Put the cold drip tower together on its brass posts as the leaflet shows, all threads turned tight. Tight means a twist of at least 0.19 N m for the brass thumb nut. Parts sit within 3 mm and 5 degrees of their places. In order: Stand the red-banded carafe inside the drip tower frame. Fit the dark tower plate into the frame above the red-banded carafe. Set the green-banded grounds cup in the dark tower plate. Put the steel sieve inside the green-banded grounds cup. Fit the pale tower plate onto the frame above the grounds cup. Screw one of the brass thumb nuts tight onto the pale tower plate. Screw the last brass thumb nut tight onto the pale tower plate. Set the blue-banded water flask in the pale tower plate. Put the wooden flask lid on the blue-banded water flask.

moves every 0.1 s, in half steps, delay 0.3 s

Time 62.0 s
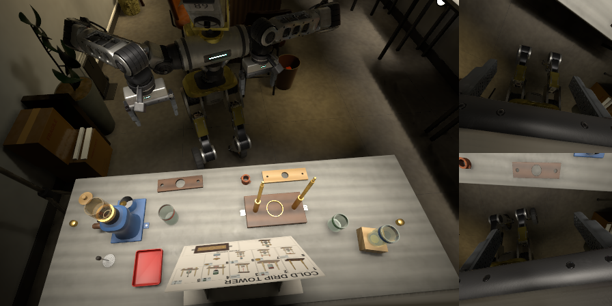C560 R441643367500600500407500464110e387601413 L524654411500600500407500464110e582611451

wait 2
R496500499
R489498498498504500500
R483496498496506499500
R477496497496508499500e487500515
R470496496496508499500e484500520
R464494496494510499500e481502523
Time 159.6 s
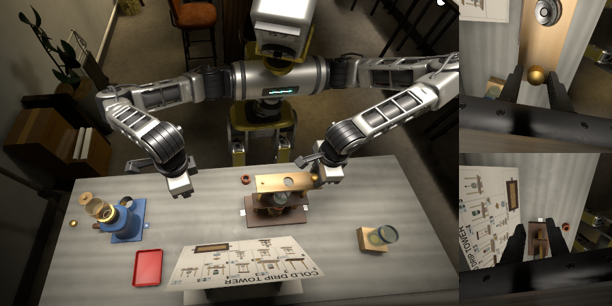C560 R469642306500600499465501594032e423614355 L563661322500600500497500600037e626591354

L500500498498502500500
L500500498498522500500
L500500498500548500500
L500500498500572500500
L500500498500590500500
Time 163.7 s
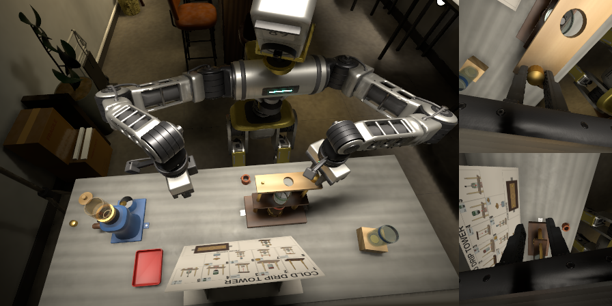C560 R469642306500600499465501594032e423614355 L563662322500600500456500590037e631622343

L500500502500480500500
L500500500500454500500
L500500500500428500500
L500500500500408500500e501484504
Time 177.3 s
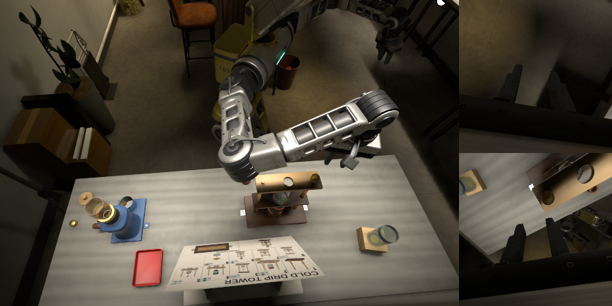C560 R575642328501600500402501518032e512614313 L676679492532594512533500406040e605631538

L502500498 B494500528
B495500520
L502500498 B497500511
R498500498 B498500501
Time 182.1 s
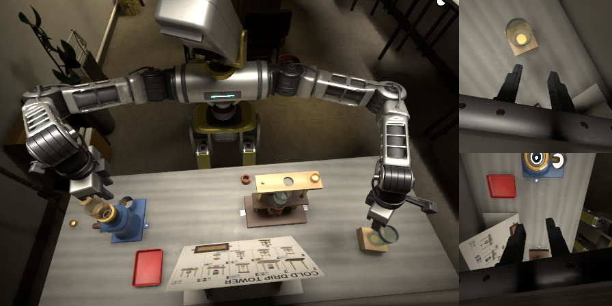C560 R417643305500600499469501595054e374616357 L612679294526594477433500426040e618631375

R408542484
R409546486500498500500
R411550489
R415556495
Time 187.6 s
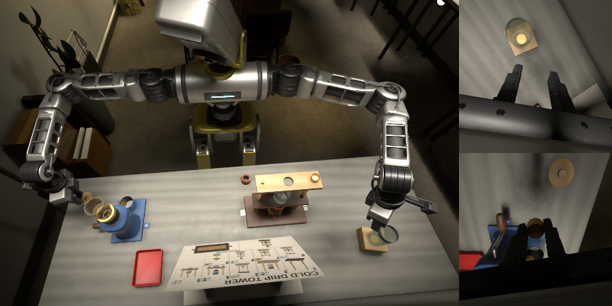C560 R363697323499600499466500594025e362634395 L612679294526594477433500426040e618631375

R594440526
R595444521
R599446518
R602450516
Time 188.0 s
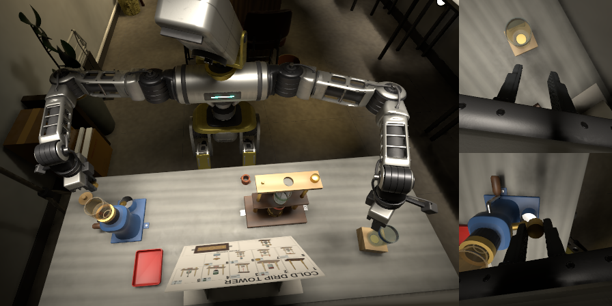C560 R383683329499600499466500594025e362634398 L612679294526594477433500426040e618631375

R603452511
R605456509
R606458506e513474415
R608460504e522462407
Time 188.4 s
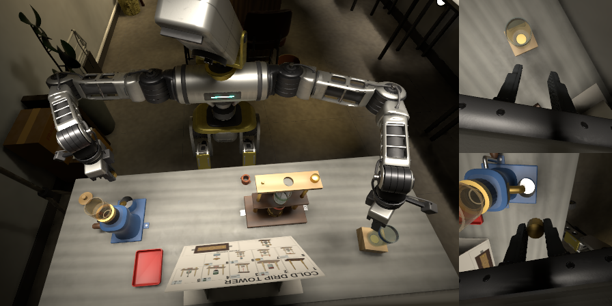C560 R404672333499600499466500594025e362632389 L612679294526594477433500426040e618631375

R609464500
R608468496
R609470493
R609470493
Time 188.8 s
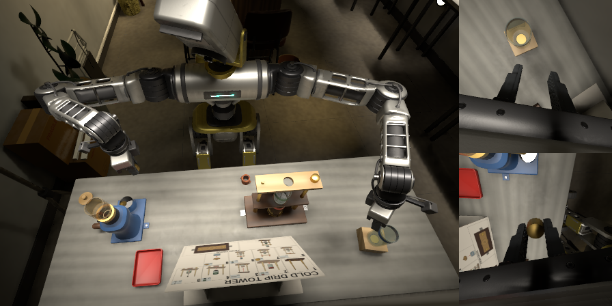C560 R427664333499600499466500594025e367625369 L612679294526594478433501426040e618631375

R609474492e579454408
R610476487e588452418
R609478485
R609480483
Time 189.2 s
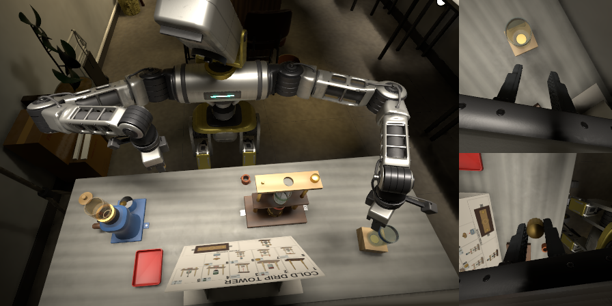C560 R450657332499600500466500594025e382616346 L612679294526594477433501426040e618631375

R609482481
R609484481
R608484479
R608486479e605478476
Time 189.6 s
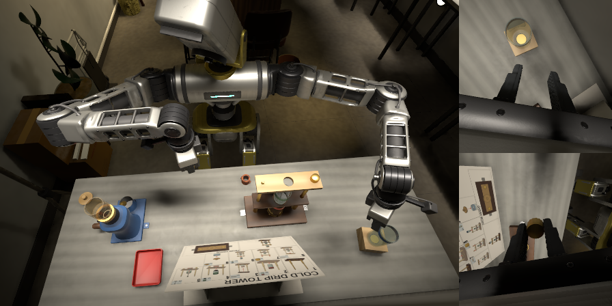C560 R474653328499600500466499594025e403609332 L612679294526594477433501426040e618631375

R610488477e606480486
R610490477
R606494478
R600498479
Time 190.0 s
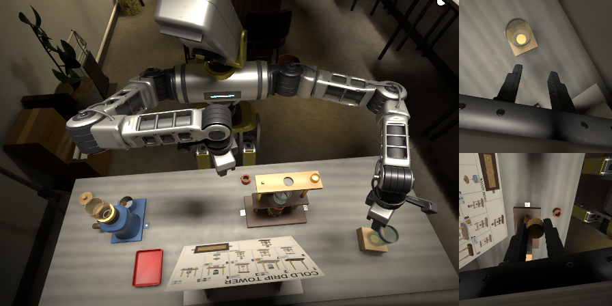C560 R498650324499600500466499594025e427604326 L612679294526594477433501426040e618631375

R582506483
R557516489
R529526493
R509534496
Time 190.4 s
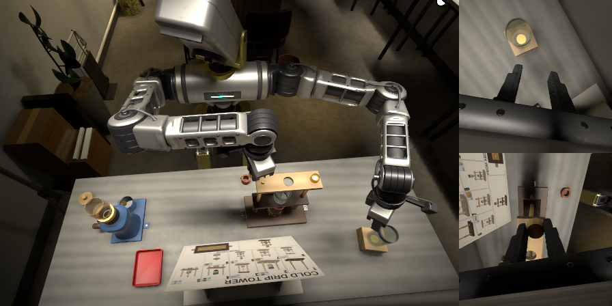C560 R520650320499600500466499594025e449604326 L612679294526594477433500426040e618631375

R502528498
R500512498
hold
hold
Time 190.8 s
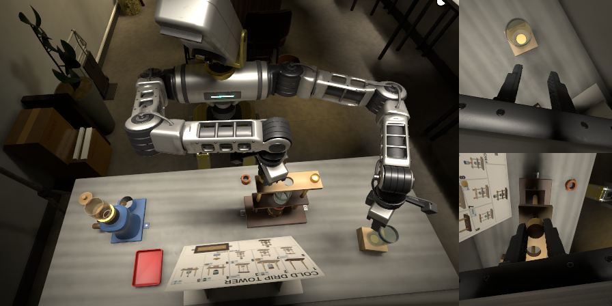C560 R524656319500600500466500594025e452607326 L612679294526594477433500426040e618631375

hold
hold
hold
R500500502
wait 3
R498502500
R498506500
R500508500
R500508498
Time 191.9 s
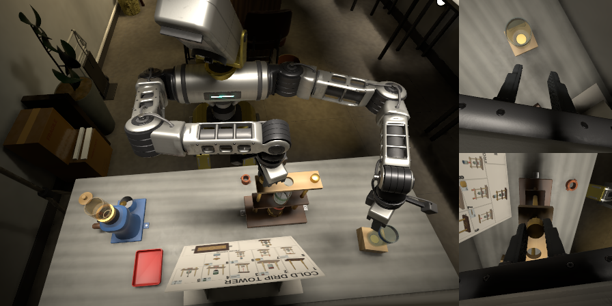C560 R524656319500600500466500594025e452607326 L612679294526594477433500426040e618631375

R500508500
R500508500
R500508500
R500508500
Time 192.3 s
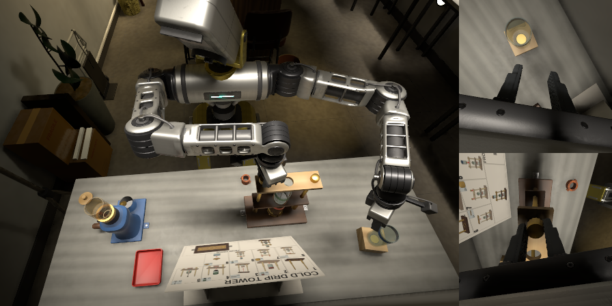C560 R523658319500600500466500594025e452608325 L612679294526594477433500426040e618631375

R500508500
R500508500
R500506500
hold
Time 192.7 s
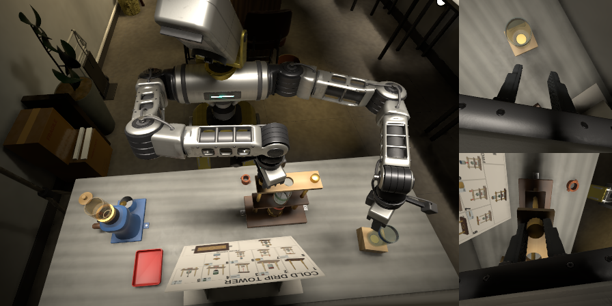C560 R523660319500600500466500594025e452609325 L612679294526594477433500426040e618631375

hold
hold
R500502502500526500500
R500502502500554500500
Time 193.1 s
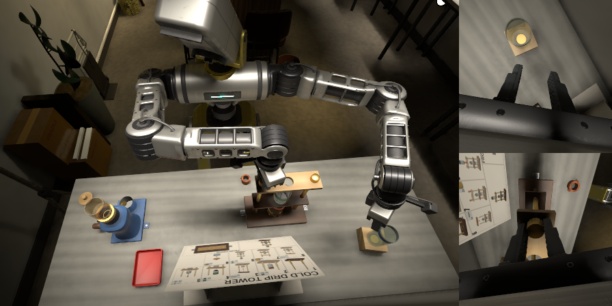C560 R523661319500600500466500594025e452609325 L612679294526594477433500426040e618631375

R500502502500576500500
R500502500500592500500
R500502500500598500500
R500502500500600500500
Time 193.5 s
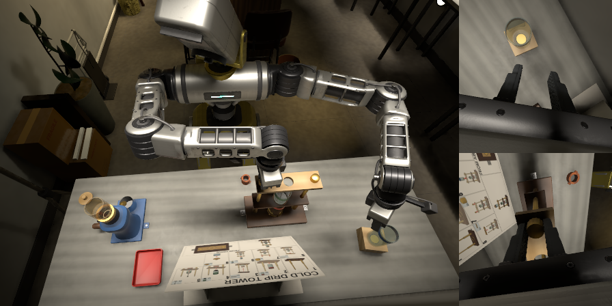C560 R523661319500600500500500600025e452608325 L612679294526594477433500426040e618631375

R500502500500600500500e500476510
R500502500500600500500
R498502500500600500500
R498502500500600500500
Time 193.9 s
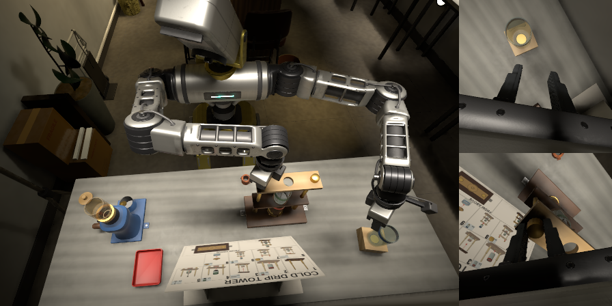C560 R523661319500600500568500573025e452604327 L612679294526594477433500426040e618631375

R498502500500600500500
R498502500500600500500
R498502500502600500500
R498502500502600500500
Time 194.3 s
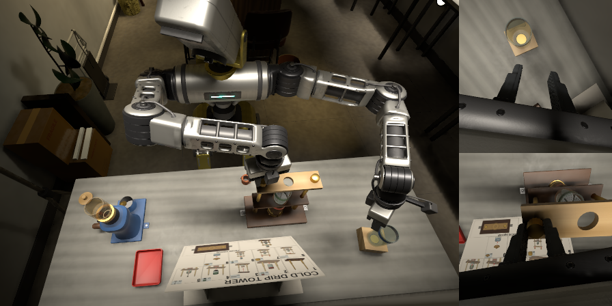C560 R523661319500600500600500507025e452599329 L612679294526594477433500426040e618631375

R498502500500600500500
R498502500500600502500
R498502500500600502500
R498502500500596500500
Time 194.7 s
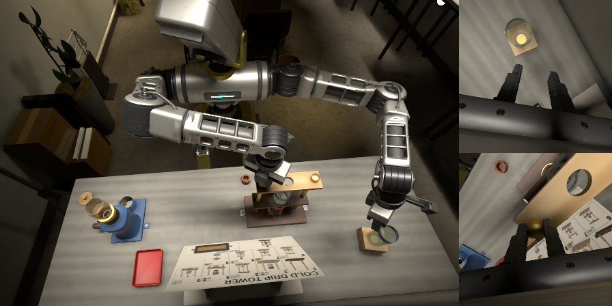C560 R524661319501600500578500437025e453595332 L612679294526594477433500426040e618631375

R498502500500582500500
R498502500500564502500
R498502500500536502500
R498502500500512500500
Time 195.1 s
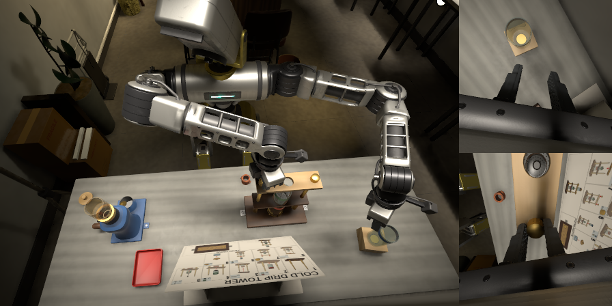C560 R524661319501600500519500402025e454590335 L612679294526594477433500426040e618631375

hold
hold
R500500500500500500500
hold
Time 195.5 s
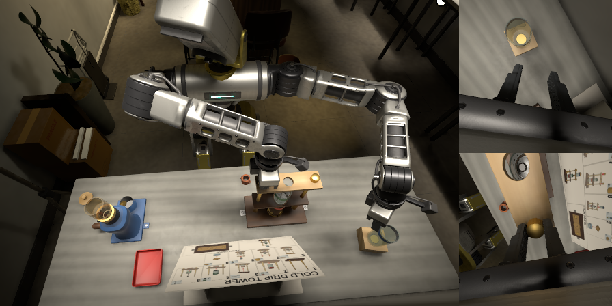C560 R524661319501600500502500400025e455589336 L612679294526594477433500426040e618631375

hold
hold
R500500500500500500512
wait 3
R500500500500498500500
R498500500500478500500
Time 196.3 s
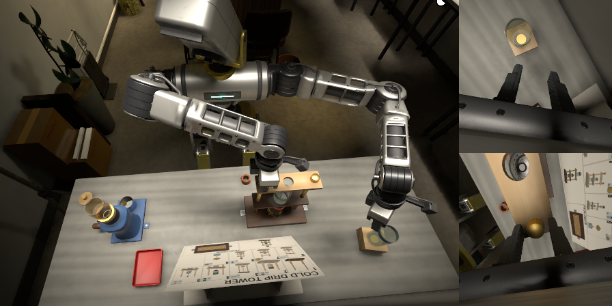C560 R524661319501600500502500400037e455589336 L612679294526594477433500426040e618631375

R498498502500452500500
R498498502500426500500
R500500500500408500500
R500500500500400500500
R500500500500398500500
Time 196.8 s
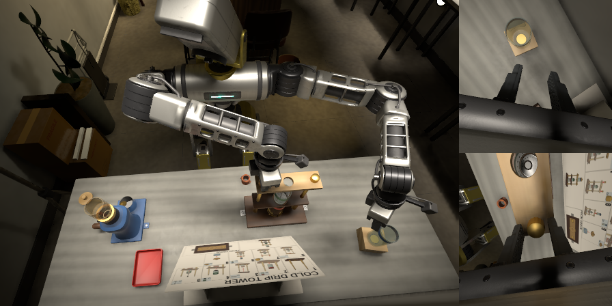C560 R523661319501600500527500404037e454591334 L612679294526594477433500426040e618631375

R500500500500398500500
R500500500500396500500
R500500500498396500500
R500500500498398500500
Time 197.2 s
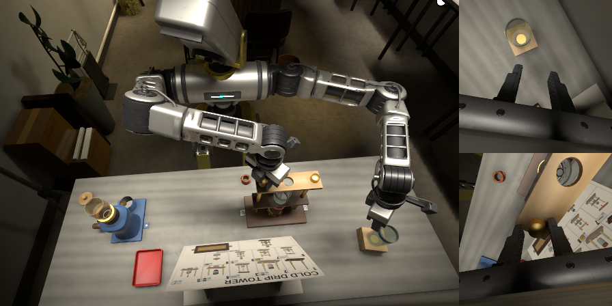C560 R523661320500600501585500448037e452597330 L612679294526594477433500426040e618631375

R500500500500398500500
R500500498500396500500
R500502500500396500500
R500500500500396500500
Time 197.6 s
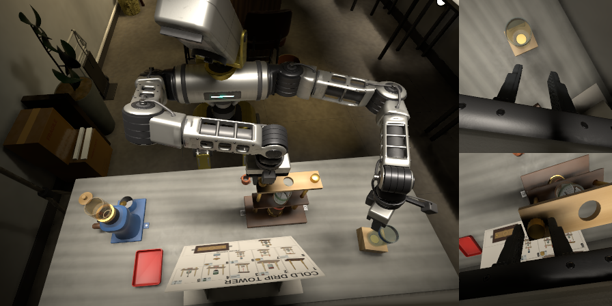C560 R523661320500600500597500523037e452602328 L612679294526594477433500426040e618631375

R500500500500396500500
R500500500500398500500
R500500500500398500500
R500500500500396500500
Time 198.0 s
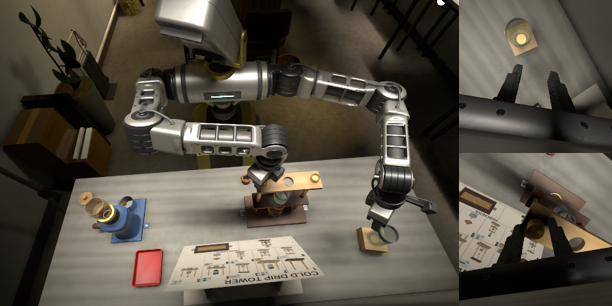C560 R523661319500600500553500585037e452607326 L612679294526594477433500426040e618631375

R500502500500396500500
R500500500500396500500
R500500500500398500500e500508498
R500500500500398500500
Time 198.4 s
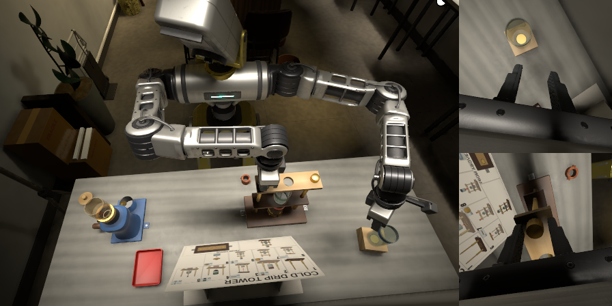C560 R523661319500600500478500598037e452611324 L612679294526594477433500426040e618631375

R500500500500396500500
R500500500500396500500
R500500500500396500500
R500500500500396500500
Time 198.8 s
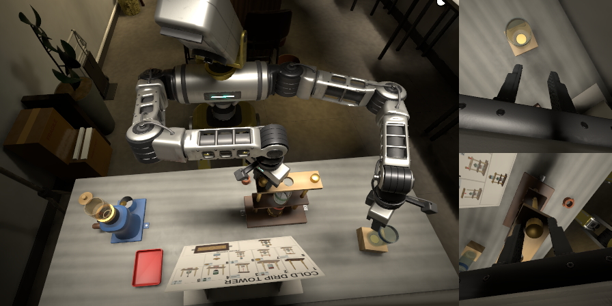C560 R523661319500600500416500555037e452613324 L612679294526594477433500426040e618631375

R500500500500398500500
R500500500500398500500
R500502500500410500500
R500500500500428500500
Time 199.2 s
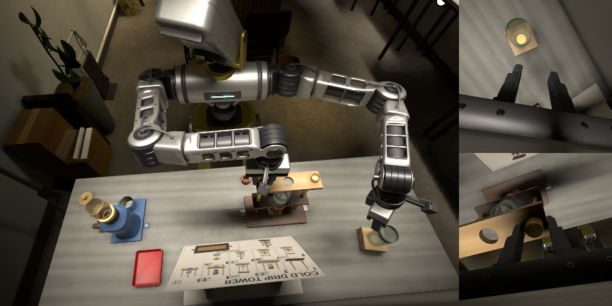C560 R523661319500600500402500480037e452616323 L612679294526594477433500426040e618631375

R500500500500458500500
R500500500500484500500
hold
hold
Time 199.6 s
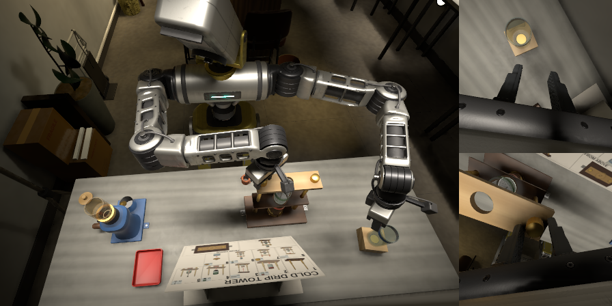C560 R523661319501600500431500428037e452618323 L612679294526594477433500426040e618631375

R500500500500502500463
hold
hold
hold
